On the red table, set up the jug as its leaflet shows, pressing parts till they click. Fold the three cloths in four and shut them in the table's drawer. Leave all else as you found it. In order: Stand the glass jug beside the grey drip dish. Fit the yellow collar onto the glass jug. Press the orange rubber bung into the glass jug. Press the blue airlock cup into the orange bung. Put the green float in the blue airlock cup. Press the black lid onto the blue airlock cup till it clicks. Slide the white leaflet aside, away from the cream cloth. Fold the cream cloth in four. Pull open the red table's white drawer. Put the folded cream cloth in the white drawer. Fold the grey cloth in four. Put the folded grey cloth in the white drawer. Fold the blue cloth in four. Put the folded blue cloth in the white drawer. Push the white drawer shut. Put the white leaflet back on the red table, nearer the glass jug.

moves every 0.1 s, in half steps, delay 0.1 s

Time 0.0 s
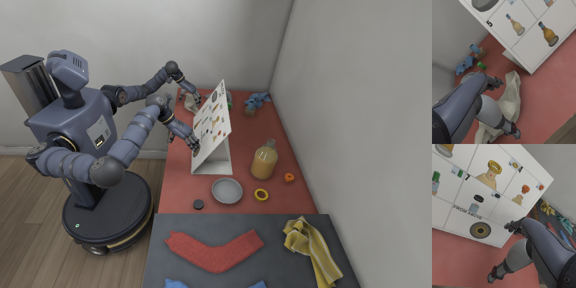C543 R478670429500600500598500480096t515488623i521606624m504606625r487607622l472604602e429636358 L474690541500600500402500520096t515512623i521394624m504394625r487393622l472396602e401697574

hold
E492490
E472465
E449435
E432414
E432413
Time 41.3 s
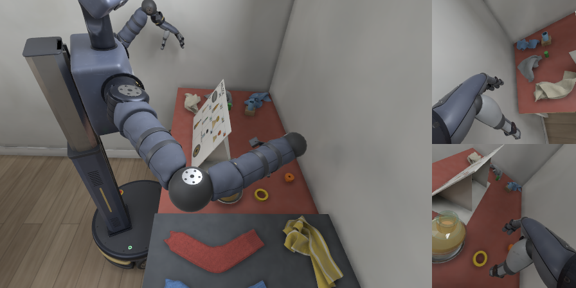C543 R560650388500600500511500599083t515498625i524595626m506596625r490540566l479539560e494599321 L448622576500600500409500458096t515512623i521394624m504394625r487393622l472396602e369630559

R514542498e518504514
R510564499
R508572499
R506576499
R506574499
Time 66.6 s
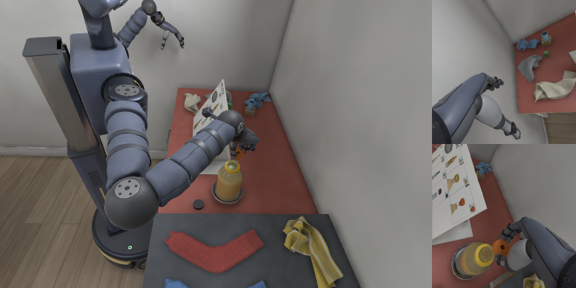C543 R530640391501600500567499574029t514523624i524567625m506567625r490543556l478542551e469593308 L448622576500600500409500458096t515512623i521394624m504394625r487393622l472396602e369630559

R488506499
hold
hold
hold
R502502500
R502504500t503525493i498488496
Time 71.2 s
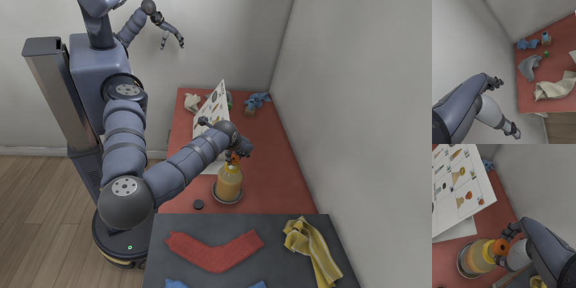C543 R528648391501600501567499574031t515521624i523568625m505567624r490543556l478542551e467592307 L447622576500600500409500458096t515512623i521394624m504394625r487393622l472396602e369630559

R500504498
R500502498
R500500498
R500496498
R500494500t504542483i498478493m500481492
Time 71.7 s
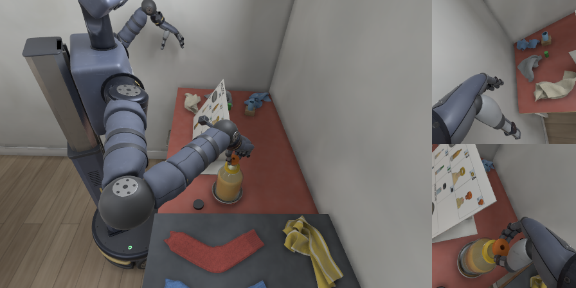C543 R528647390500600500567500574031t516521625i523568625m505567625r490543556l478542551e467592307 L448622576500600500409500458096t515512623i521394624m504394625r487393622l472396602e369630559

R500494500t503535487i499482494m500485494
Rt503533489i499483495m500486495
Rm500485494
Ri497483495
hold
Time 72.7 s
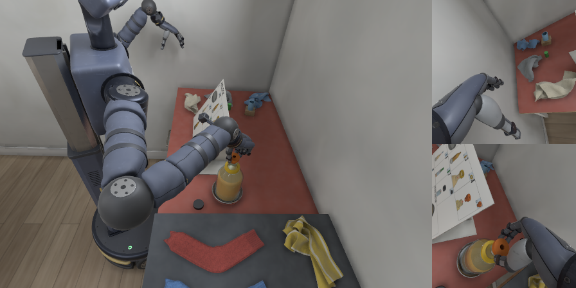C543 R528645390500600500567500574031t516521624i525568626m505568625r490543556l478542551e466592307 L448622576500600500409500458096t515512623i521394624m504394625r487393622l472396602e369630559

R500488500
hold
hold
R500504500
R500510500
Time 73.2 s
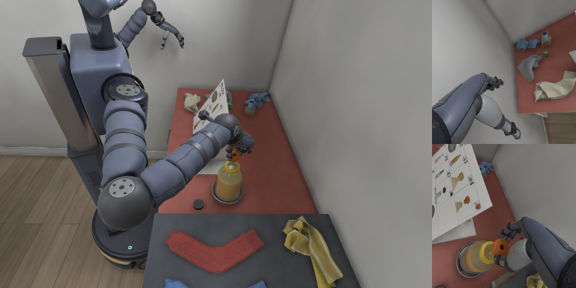C543 R528642390500600500567500574031t516521624i525568626m505568625r490543556l478542551e466592307 L448622576500600500409500458096t515512623i521394624m504394625r487393622l472396602e369630559

R500512500
R500512500
R500510500i496482494
R498508500
R498508500
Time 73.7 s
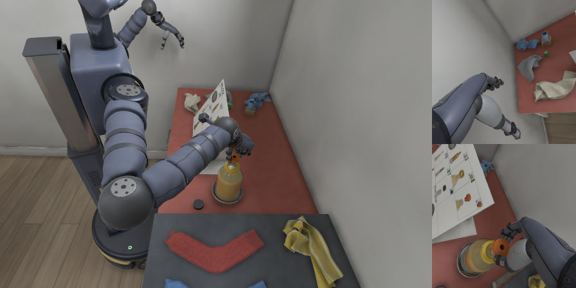C543 R528645390500600500567500574031t516521624i525568626m505568625r490543556l478542551e466592307 L448622576500600500409500458096t515512623i521394624m504394625r487393622l472396602e369630559

R500508500
R500506500
R500504500
hold
hold
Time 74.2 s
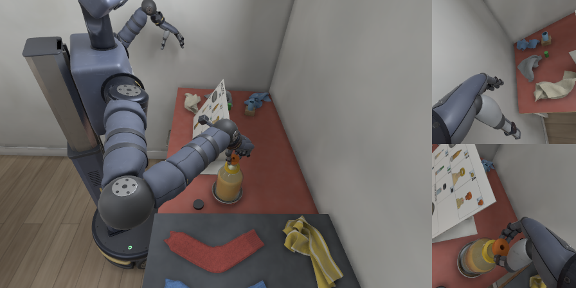C543 R528647390500600500567500574032t516521624i523569626m505568625r490543556l478542551e467592307 L448622576500600500409500458096t515512623i521394624m504394625r487393622l472396602e369630559

hold
R500502500
R500504500
R500504500
R500506500
Rt503537486i497479493m501483492 L502500500
R500508500t504541484i497477492m501481491 L502500500
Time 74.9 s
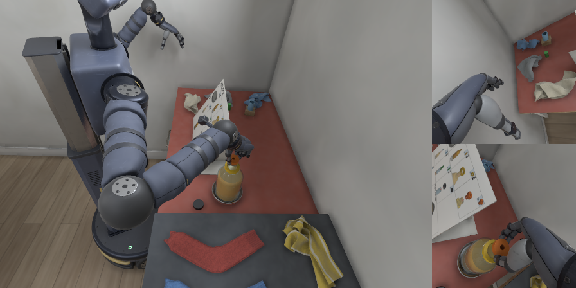C543 R528648390500600501567500574031t516521624i523568625m505567625r490543556l478542551e467592307 L448622576500600500409500458096t515512623i521394624m504394625r487393622l472396602e369630559

R500510500t504544481i497475491m500479490
R500512500 L500500500
L500500500
R500514500i497476491
R500516500
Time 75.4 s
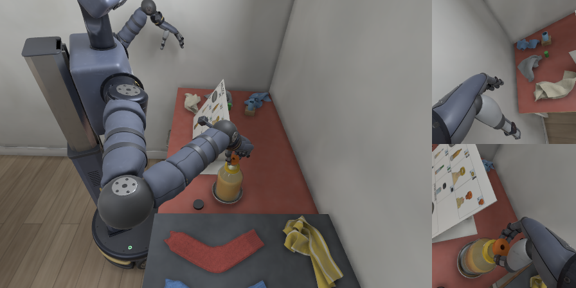C543 R528648391500600501567499574031t516521624i524568625m505567624r490543556l478542551e467592307 L447622576500600500409500458096t515512623i521394624m504394625r487393622l472396602e369630559

R500518500
R500520500
Rt504545480i497478492m501481492
R500520498
hold
hold
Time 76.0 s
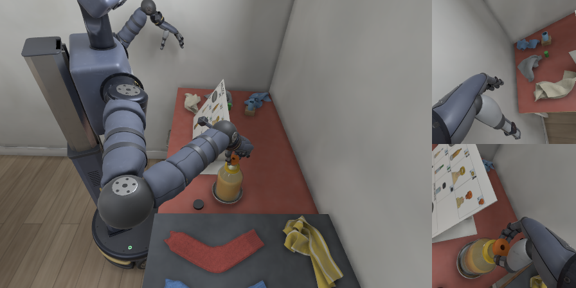C543 R528648391501600501567499574031t516521624i524567625m506567624r490543556l478542551e467592307 L447622576500600500409500458096t515512623i521394624m504394625r487393622l472396602e369630559

R500518500498500502500
hold
hold
R500514500
R500512500
R500508500
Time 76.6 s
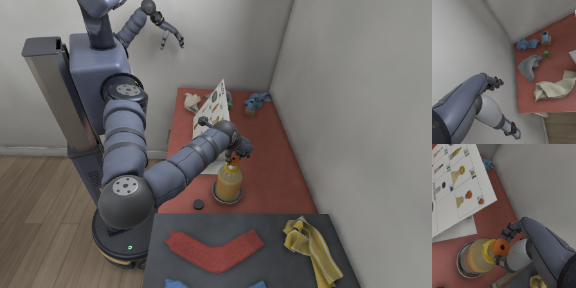C543 R529648391501600500568500574031t516521624i524567625m506567624r490543556l478542551e467592307 L447622576500600500409500458096t515512623i521394624m504394625r487393622l472396602e369630559

R498506498 L504500500
R498502498
R500500500
R500498500500500500500
hold
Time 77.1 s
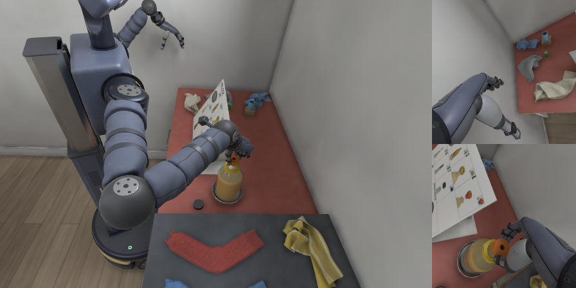C543 R528648390500600500568500574031t516521624i524568625m506567624r490543556l478542551e467592307 L448622576500600500409500458096t515512623i521394624m504394625r487393622l472396602e369630559

hold
Rt503541484i497479493m499481492
R500498500t502535488i498482495m500484494r500500499
R500496500t502534489i498483495m500485494
Rt502533489
Rt503537487i497481494m500483493
Rt503541484i496479493m500481492
Rt504545480i496477491m500479490
hold
hold
R498498502t504544481 L498500500
R498500502
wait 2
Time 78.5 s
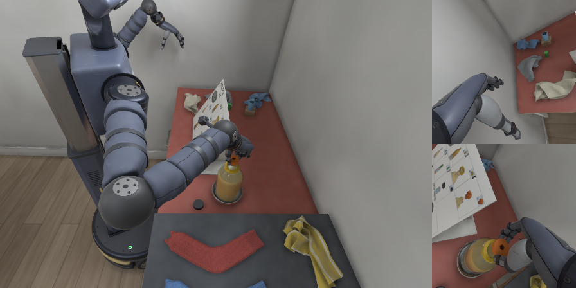C543 R529648390500600500568500574031t516521624i525568625m506567625r490543555l478542551e467591307 L448622576500600500409500458096t515512623i521394624m504394625r487393622l472396602e370630559

Rt501524494i498488497m500489496
Rt501500500i500499500m500499500
Rt500499500i500502500m500501500
Rt500498500i500503500m500503500
Rt500498500i500504500m500504500
R498500498t500494499i500507500m500508500r500499502l500499501 L500500500
R500500498t499488499i499514500m500516500r500498506l501497503
Rt499485500i499517500m500519500r500499504l501498506
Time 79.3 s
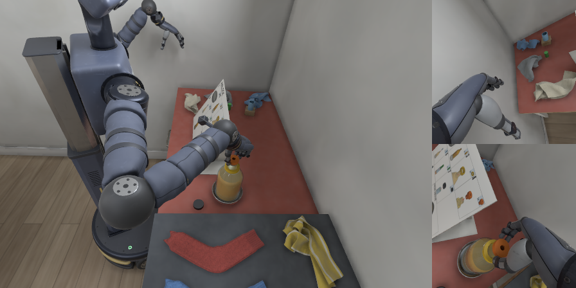C543 R528648391500600500568500574042t517516624i525573626m506573625r490543556l478542551e467591307 L448622576500600500409500458096t515512623i521394624m504394625r487393622l472396602e369630559

Rt499490500m500513500r500498504l500499503
Rr500499505l500500502
Rl500500502
Rr500501503
Rr500500502
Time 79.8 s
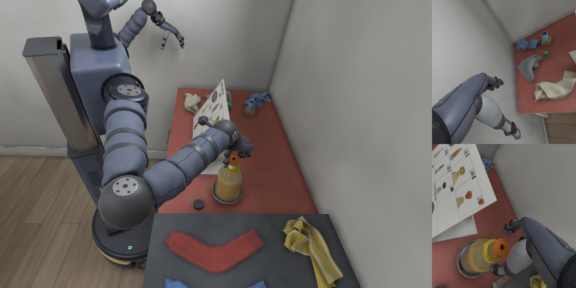C543 R528648390500600500568500574073t515502624i524590626m506591625r490540564l478540556e467591307 L448622576500600500409500458096t515512623i521394624m504394625r487393622l472396602e369630559

Rl500500502
Rt500501500
hold
Rl501500501
R500492500
R500478500e498508498
R500468500
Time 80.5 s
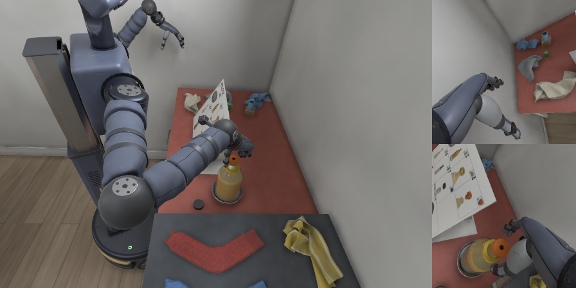C543 R528647390500600500568500574073t515503624i524590626m506591625r490540566l479540559e467591307 L448622576500600500409500458096t515512623i521394624m504394625r487393622l472396602e369630559

R500466500
R498464496
R495462491
R492462485
R492462485
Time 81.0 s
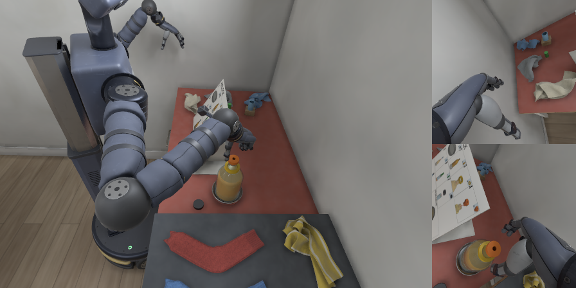C543 R528637389500600500568500574073t515503624i524590626m506591625r490540566l479540559e465592307 L448622576500600500409500458096t515512623i521394624m504394625r487393622l472396602e369630559

R494462485
R494462485
R495470489
hold
R500498498
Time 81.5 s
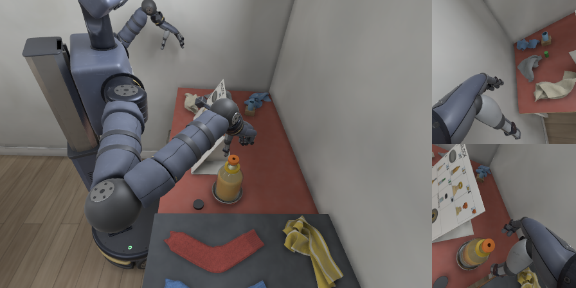C543 R526628385500600500568500574073t515503624i524590626m506591625r490540566l479540559e461592306 L448622576500600500409500458096t515512623i521394624m504394625r487393622l472396602e369630559

hold
hold
R500496500 L500494500
R500482500e502486500 L500482500e500482500
R500464500e500466500 L500466500e500466500
R500454500e500458500 L500456500e500456500
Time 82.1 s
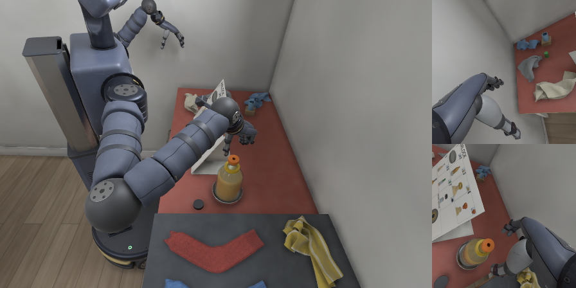C543 R526626385500600500568500574073t515503624i524590626m506591625r490540566l479540559e461591306 L448621576500600500409500458096t515512623i521394624m504394625r487393622l472396602e370628559

R498456500e502458500 L500454500e500454502
R500460500e500458500 L500460500e500460500
R500474500e498466500 L500474500e500474496
hold
hold
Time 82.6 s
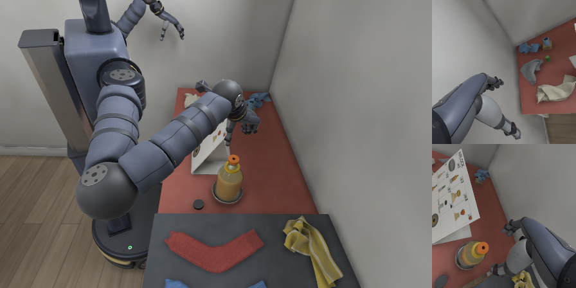C543 R526615385500600500568500574073t515503624i524590626m506591625r490540566l479540559e461580306 L448610576500600500409500458096t515512623i521394624m504394625r487393622l472396602e370617559

hold
hold
hold
B500500499
B500500491
B500500477
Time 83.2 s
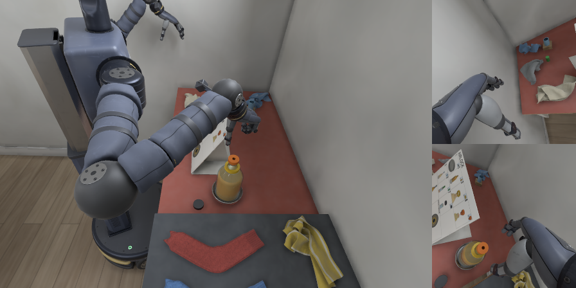C543 R526615385500600500568500574073t515503624i524590626m506591625r490540566l479540559e461580306 L448610576500600500409500458096t515512623i521394624m504394625r487393622l472396602e370617559

B500500462
R499502496 L504498497 B500500451
B500500441
B500500433
L499500498 B500500428
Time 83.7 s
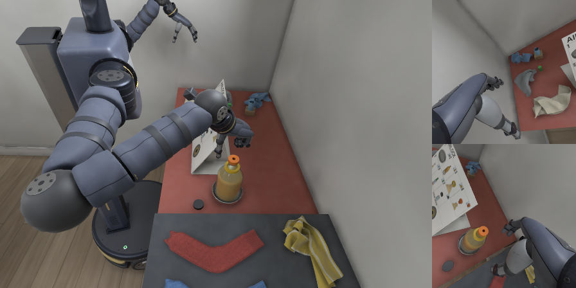C543 R518615368500600500578500563073t515503624i524590626m506591625r490540566l479540559e442580299 L469610568500600500404500471096t515512623i521394624m504394625r487393622l472396602e389617563

B500500425
R499498498 B500500425
L500500500 B500500427
B500500432
B500500439
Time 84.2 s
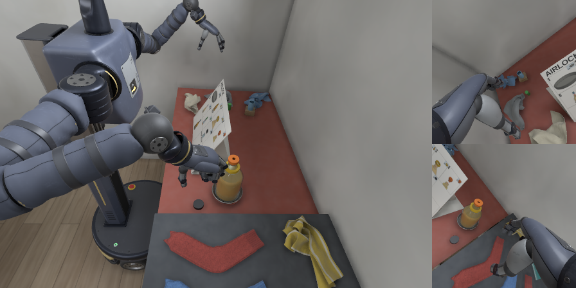C543 R496615338500600500592500539073t515503624i524590626m506591625r490540566l479540559e404580293 L505610545500600500400500499096t515512623i521394624m504394625r487393622l472396602e426617562

R499500503 B500500448
B500500459
R501500502 L498500501 B500500472
B500500486
R503500503 L498500504
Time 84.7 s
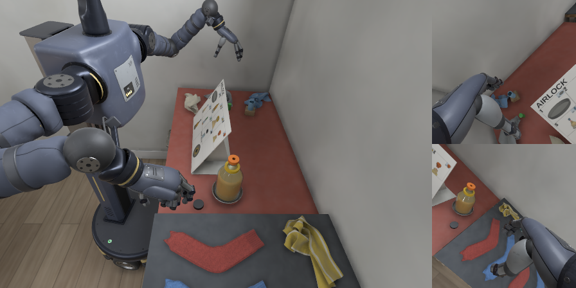C543 R479615324500600500598500522073t515503624i524590626m506591625r490540566l479540559e380580296 L524610525500600500401500517096t515512623i521394624m504394625r487393622l472396602e449617556

hold
hold
hold
hold
hold
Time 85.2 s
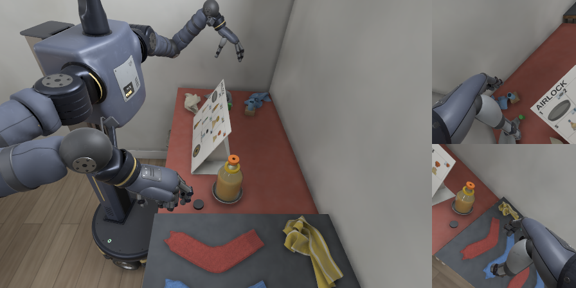C543 R478615323500600500598500521073t515503624i524590626m506591625r490540566l479540559e379580295 L524610524500600500402500517096t515512623i521394624m504394625r487393622l472396602e450617555

Le482482513
Le472464522
Le470458524
Le472462520
Le476464516
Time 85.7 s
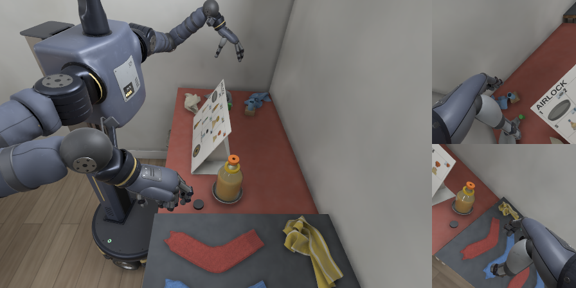C543 R478615324500600500598500521073t515503624i524590626m506591625r490540566l479540559e379580295 L524610525500600500402500517096t515512623i521394624m504394625r487393622l472396602e445611559

Le479466513
Le481468512
Le482470510
Le485472508
Le487474506
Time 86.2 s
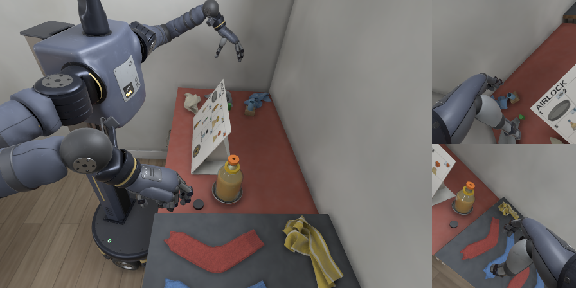C543 R478615323500600500598500521073t515503624i524590626m506591625r490540566l479540559e379580295 L524610524500600500402500517096t515512623i521394624m504394625r487393622l472396602e440602562

Le487474506
Le488476505
hold
hold
hold
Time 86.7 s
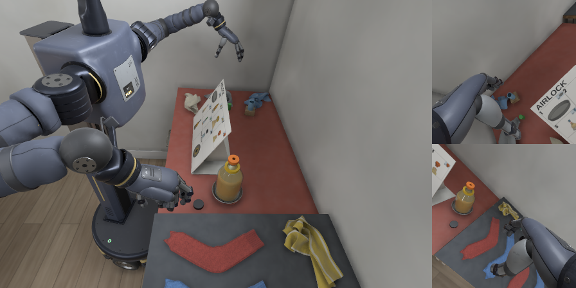C543 R478615323500600500598500521073t515503624i524590626m506591625r490540566l479540559e379580295 L524610524500600500402500517096t515512623i521394624m504394625r487393622l472396602e437596564

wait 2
Li501500500r500513502l500503502
Li502500500m501500500r501546492l502524507
Li502500500m502500500r502561468l506556494
Lm502500500r502548450l507560465
Lr502520459l504536454
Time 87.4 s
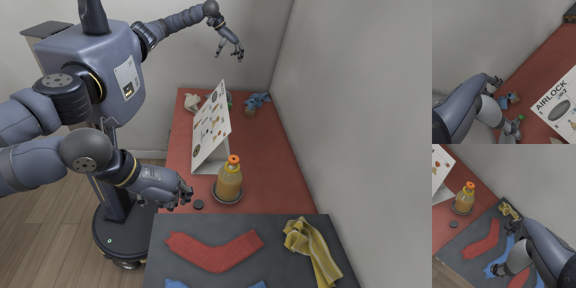C543 R478615323500600500598500521073t515503624i524590626m506591625r490540566l479540559e379580295 L524610524500600500402500517096t515512623i523395624m505394625r488451601l476441604e437596564

Ll501508468
Ll500499486
Lr500500495
Lr500499495 E512498
Lr500500498 E539494
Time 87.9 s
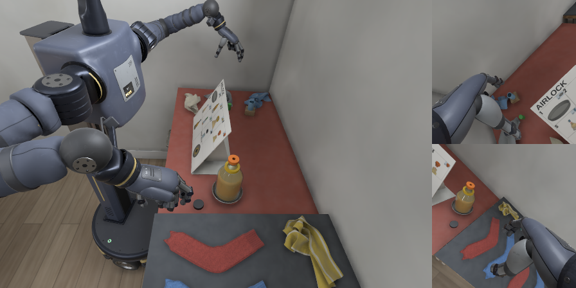C543 R478615323500600500598500521073t515503624i524590626m506591625r490540566l479540559e379580295 L524610524500600500402500517096t515512623i523394624m506394625r490460568l479461560e437596564

Lr500500499 E573489
E601485
E613483
E605484
E578488
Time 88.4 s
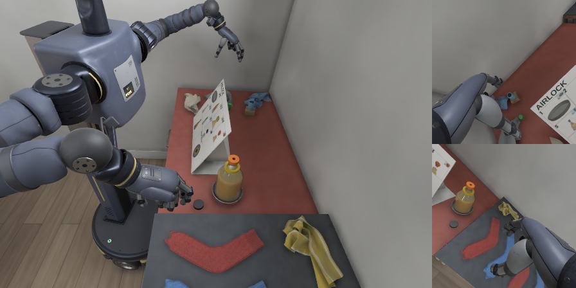C543 R478615323500600500598500521073t515503624i524590626m506591625r490540566l479540559e379580295 L524610524500600500402500517096t515512623i523394624m506394625r490460567l479461560e437596564

hold
hold
hold
hold
hold
hold
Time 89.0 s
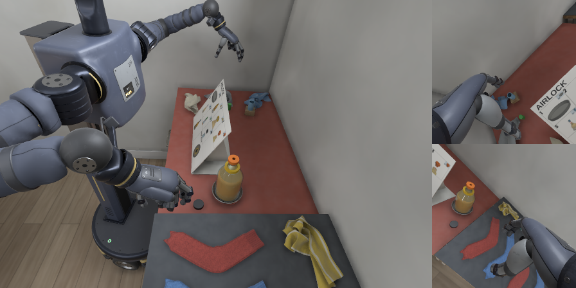C543 R478615323500600500598500521073t515503624i524590626m506591625r490540566l479540559e379580295 L524610524500600500402500517096t515512623i523394624m506394625r490460567l479461560e437596564

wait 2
Le506512498
hold
Le510522495
Le516528493
Le516528493
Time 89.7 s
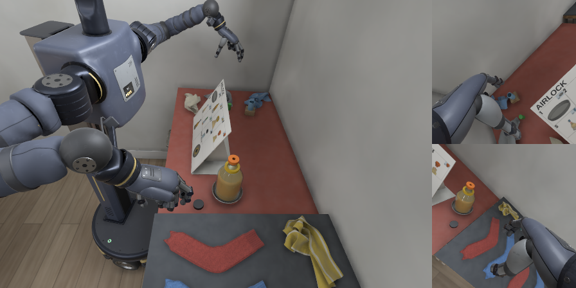C543 R478615323500600500598500521073t515503624i524590626m506591625r490540566l479540559e379580295 L524610524500600500402500517096t515512623i523394624m506394625r490460567l479461560e438599563

Le517528491
Le515528491
Le517530489
Le521534486
Le523536484
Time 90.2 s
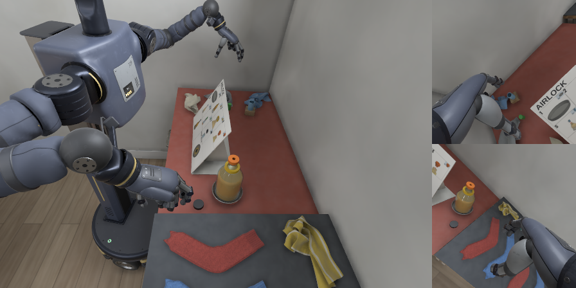C543 R478615323500600500598500521073t515503624i524590626m506591625r490540566l479540559e379580295 L524610524500600500402500517096t515512623i523394624m506394625r490460567l479461560e442607561

L506502504t500492501i500511501m500508500e517526489
L519506511500502500500t500488501i500515501m500512500e512508495
L529510518t500488501i501513500m500512500
L534512524500502500500t500493500i501504500m500511500
L538516525500504500500t500494500i500503500m500505500
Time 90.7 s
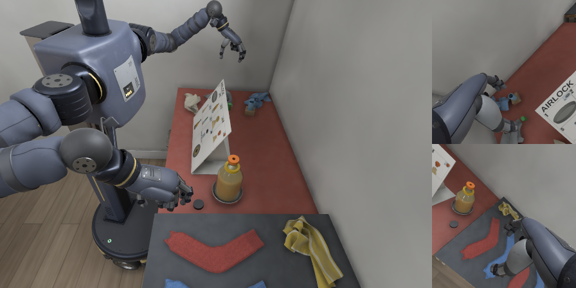C543 R478615323500600500598500521073t515503624i524590626m506591625r490540566l479540559e379580295 L528611527500600500402500518077t515500624i524410625m506406625r490460567l479461560e447611558

L542518525500504500500t500498500m501500500
L546518525500504498500t500491501i499506500m500503500r500499498l500499498
L548520526500504498500t500499500i500501500m500501500r500500499l500500499
L550524526500504500500t500492500i500503500m500505500r500500499
L552528524500504500500t500502500i500498500m500501500r500500501
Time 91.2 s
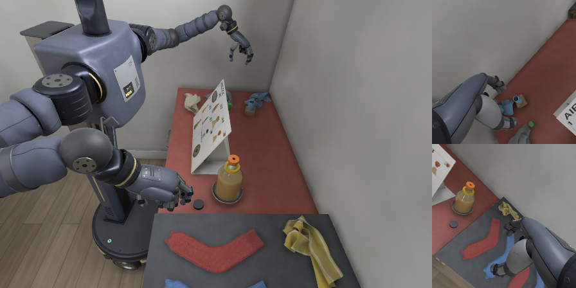C543 R478615323500600500598500521073t515503624i524590626m506591625r490540566l479540559e379580295 L541617534499600500403499522065t515493625i523414625m506412625r490460565l478461559e449605560

L552532522500504498500t500502500i500498500
L550536520500504498500m500499500
L550540518500504498500m500499500
L549546516500506498500
L549554508500506498500e544554471
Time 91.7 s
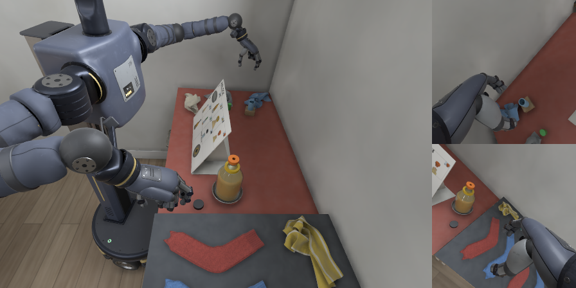C543 R478615323500600500598500521073t515503624i524590626m506591625r490540566l479540559e379580295 L554626540499600500404499526067t515494625i523412625m506412625r490460566l478461559e455599560

L544558505500506498500e540554469
L540562503
L536562501502504500500
L530562500502506500500
L524562498
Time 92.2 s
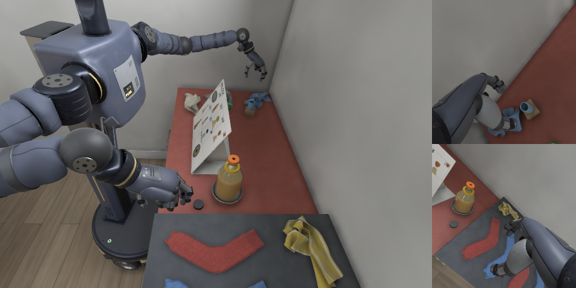C543 R478615323500600500598500521073t515503624i524590626m506591625r490540566l479540559e379580295 L565643541499600500405499532067t515494625i523412625m506412625r490460566l478461559e466611552

L518562499500504498500
L514562499500504498500
L510558499500504500500
L506554500502504500500
L504550500502504498500
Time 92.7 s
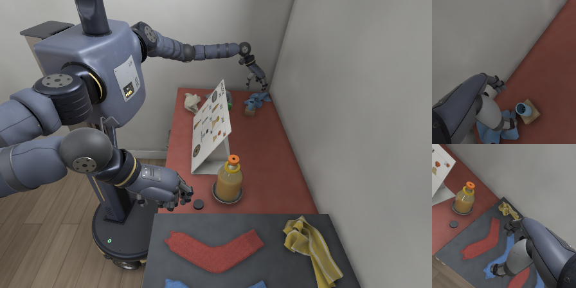C543 R478615323500600500598500521073t515503624i524590626m506591625r490540566l479540559e379580295 L570659541500600500406500535067t515494625i523412625m506412625r490460566l478461559e470618546

L502548500500504500500
L502542502500504500500
L500538500
L500528500
L500512500
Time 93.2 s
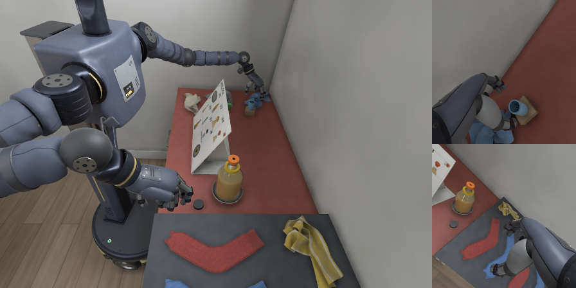C543 R478615323500600500598500521073t515503624i524590626m506591625r490540566l479540559e379580295 L570671541500600500408500538067t515494625i523412625m506412625r490460566l478461559e471622543

hold
hold
hold
hold
L500510500
L498522500
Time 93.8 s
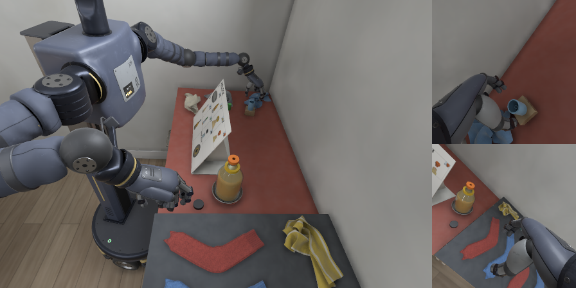C543 R478615323500600500598500521073t515503624i524590626m506591625r490540566l479540559e379580295 L570672541500600500408500538067t515494625i523412625m506412625r490460566l478461559e471623543

L498530500500502500500
L500528502
L500526502
L498526500
L498526500
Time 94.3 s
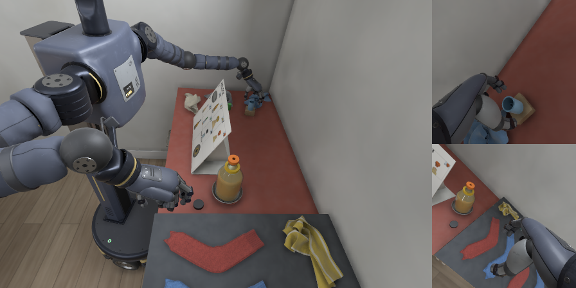C543 R478615323500600500598500521073t515503624i524590626m506591625r490540566l479540559e379580295 L570679541500600500408500539067t515494625i523412625m506412625r490460566l478461559e471625541

L500524500
L500522500
L500520500
L500514500
hold
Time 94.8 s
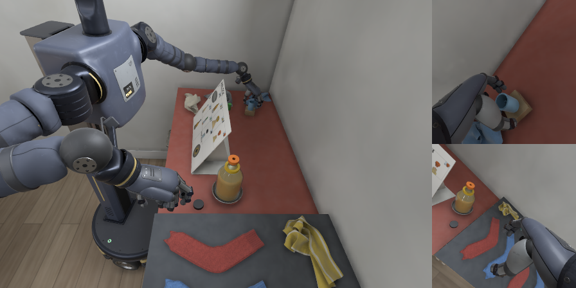C543 R478615323500600500598500521073t515503624i524590626m506591625r490540566l479540559e379580295 L570686541500600500408500539067t515494625i523412625m506412625r490460566l478461559e472628539

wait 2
Lt500496500i500505500m500505500
hold
Li500505500m500505500
Lt500497500i500505500m500505500
Lt500497500i500505500m500505500
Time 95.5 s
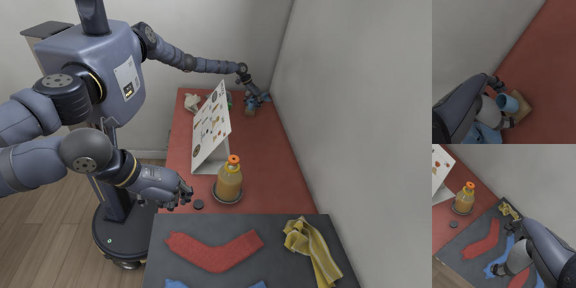C543 R478615323500600500598500521073t515503624i524590626m506591625r490540566l479540559e379580295 L570686541500600500408500539059t515491625i523417625m506417625r490460566l478461559e472628538

Lt500497500i500505500m500505500
Lt500496500i500505500m500505500
Lt500496500i500505500m500505500
Lt500496500i500505500m500505500
Lt500495500i500505500m500505500
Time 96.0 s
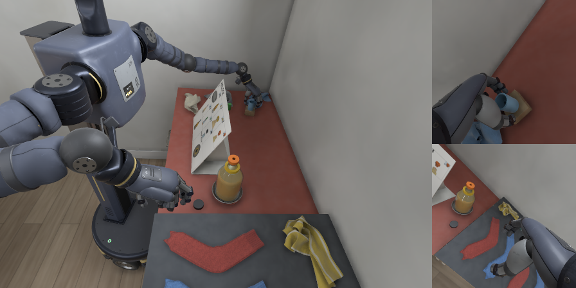C543 R478615323500600500598500521073t515503624i524590626m506591625r490540566l479540559e379580295 L570686541500600500408500539046t515486625i523425625m506425625r490460566l478461559e472628538

Lt500495500i500505500m500505500
Lt500495500i500505500m500505500
Lt500495500i500505500m500505500
Lt500495500i500505500m500505500
Lt500498500i500501500m500501500
